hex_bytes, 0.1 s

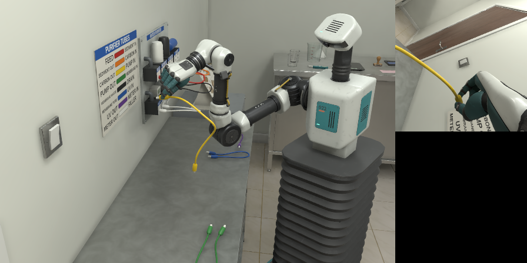R -105 418 1248, -61 79 -6, -38 -36 -85, 2, tips 14 35 123, 16 59 124, 7 45 62, -10 43 56, -22 42 51. Base. Camera 1668, 0 40 92, 100 0 0

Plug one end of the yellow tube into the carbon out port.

7FB7F07F1800800800FFF80080080080080080080080080080080080080080080076A7997B4
